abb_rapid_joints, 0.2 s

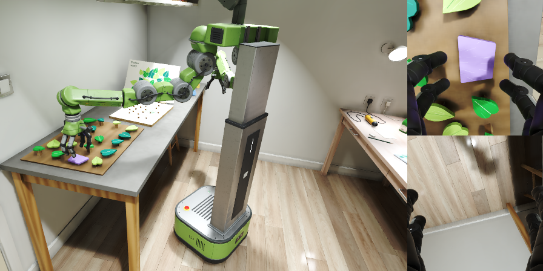R joints 35 -20 89 47 114 155 65, 410 -429 135, 0 0 -100, 97 24 0, 126, tips 18 -74 147, 18 74 147, -18 74 147, -18 -74 147. L joints 64 36 40 19 140 118 5, 332 719 76, 0 0 -100, -32 95 0, 65, tips 18 40 147, 18 -40 147, -18 -40 147, -18 40 147. Torso joints 687. Base. Camera -693 1171 714, 53 -72 -45, -77 -63 10
T_ROB_R: MoveAbsJ [35.4,-20.2,89.1,46.6,113.9,155.4,64.6], vmax, fine, tool0;
T_ROB_R: g_MoveTo 126.1;
T_ROB_R: Set_thumb [18.4,-73.8,146.7];
T_ROB_R: Set_index [18.4,73.7,146.7];
T_ROB_R: Set_middle [-18.4,73.7,146.7];
T_ROB_R: Set_ring [-18.4,-73.7,146.7];
T_ROB_L: MoveAbsJ [64.4,36.1,40.4,19.3,140.4,118.0,4.7], vmax, fine, tool0;
T_ROB_L: g_MoveTo 64.7;
T_ROB_L: Set_thumb [18.4,40.4,146.6];
T_ROB_L: Set_index [18.4,-40.2,146.7];
T_ROB_L: Set_middle [-18.4,-40.2,146.7];
T_ROB_L: Set_ring [-18.4,40.2,146.7];
Set_torso [686.8];
Set_base [0.0,0.0,0.0];

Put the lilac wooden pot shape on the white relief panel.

T_ROB_R: MoveAbsJ [35.5,-20.5,89.3,46.7,113.9,155.4,64.5], vmax, fine, tool0;
T_ROB_L: MoveAbsJ [64.3,38.4,34.6,20.0,142.8,113.6,8.0], vmax, fine, tool0;
T_ROB_L: g_MoveTo 65.0;
T_ROB_L: Set_thumb [18.4,41.0,146.6];
T_ROB_L: Set_index [18.4,-40.5,146.8];
T_ROB_L: Set_middle [-18.4,-40.5,146.8];
T_ROB_L: Set_ring [-18.4,40.5,146.8];
